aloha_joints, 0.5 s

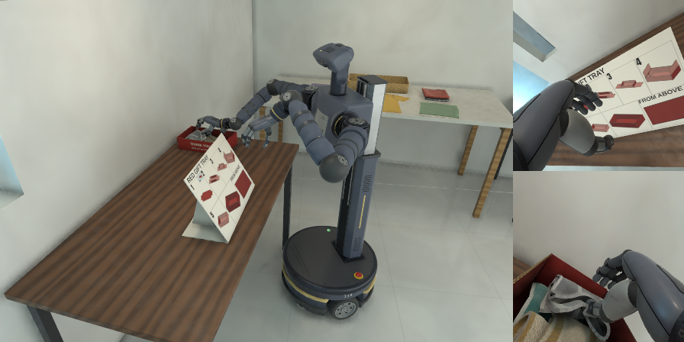R joints 80 73 -111 95 -17 -59 122, 619 -548 871, 60 -40 -69, 58 -38 72, 31, tips 15 24 124, 21 70 125, 4 70 125, -12 70 122, -28 72 109. L joints 90 54 -54 130 73 -95 57, 460 171 1096, 13 -3 -99, -97 22 -14, 52, tips 15 -13 124, 21 -80 125, 4 -80 125, -13 -80 122, -28 -82 110. Torso joints 617. Base. Camera 753 1400 1703, -20 -84 -50, -97 24 -1
[1.564, 0.939, -0.946, 2.262, 1.271, -1.661, 0.990, 0.54, 0.015, -0.013, 0.124, 0.021, -0.080, 0.125, 0.004, -0.080, 0.125, -0.013, -0.080, 0.122, -0.028, -0.082, 0.110, 1.397, 1.272, -1.944, 1.655, -0.305, -1.025, 2.125, 0.32, 0.015, 0.024, 0.124, 0.021, 0.070, 0.125, 0.004, 0.070, 0.125, -0.012, 0.070, 0.122, -0.028, 0.072, 0.109, 0.617, 0.000, 0.000, 0.000]

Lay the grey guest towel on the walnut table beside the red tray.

[1.564, 0.939, -0.947, 2.262, 1.271, -1.661, 0.990, 0.54, 0.015, -0.013, 0.124, 0.021, -0.079, 0.125, 0.004, -0.080, 0.125, -0.013, -0.079, 0.122, -0.028, -0.082, 0.109, 1.452, 1.293, -1.930, 1.664, -0.088, -0.928, 1.959, 0.26, 0.015, 0.030, 0.124, 0.021, 0.067, 0.125, 0.004, 0.068, 0.125, -0.012, 0.064, 0.122, -0.028, 0.066, 0.109, 0.617, 0.000, 0.000, 0.000]
